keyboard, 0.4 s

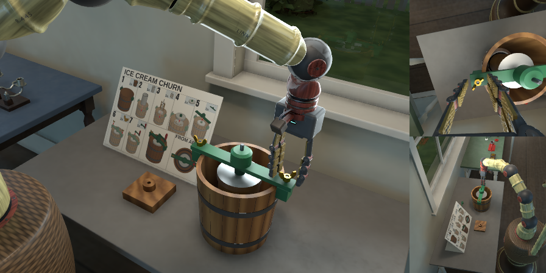R 205 543 656, 1 100 1, -77 0 64, 50. Base. Camera 809, 1 56 83, 100 -2 0

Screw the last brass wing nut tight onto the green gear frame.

> q48
